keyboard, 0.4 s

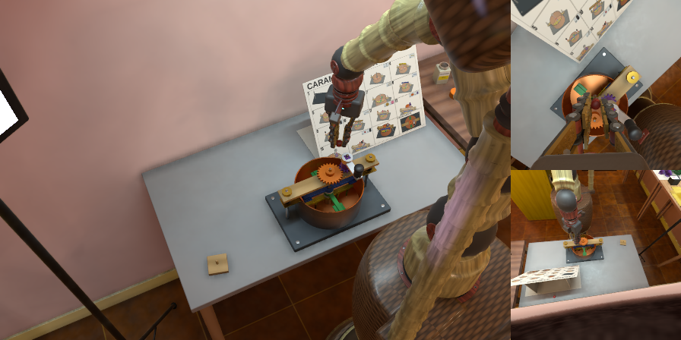R 168 1015 875, 0 100 1, 93 1 -37, 15. Camera 2067, -5 79 61, 100 7 0

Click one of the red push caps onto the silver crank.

> d18 r2 s21 x6
